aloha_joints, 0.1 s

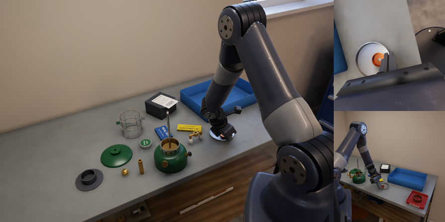R joints 46 54 102 -55 36 -43, 253 -357 20, -34 -34 -88, -71 71 -1, 2. Torso joints 543. Base. Camera 232 449 710, 28 -77 -57, -95 -31 -6
[0.809, 0.946, 1.776, -0.954, 0.630, -0.749, 0.02, 0.543, 0.000, 0.000, 0.000]

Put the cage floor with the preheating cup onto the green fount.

[0.807, 0.886, 1.791, -0.907, 0.657, -0.806, 0.00, 0.543, 0.000, 0.000, 0.000]
